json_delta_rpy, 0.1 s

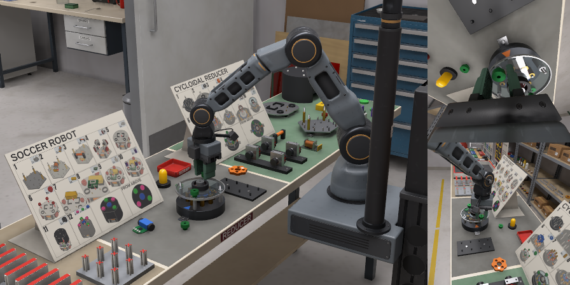R 450 203 93, -1 -1 -100, -96 29 1, 30. Base. Camera -544 1677 899, 51 -78 -37, -84 -54 -2

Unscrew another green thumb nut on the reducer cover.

{"arm": {"grip": 0.19}}
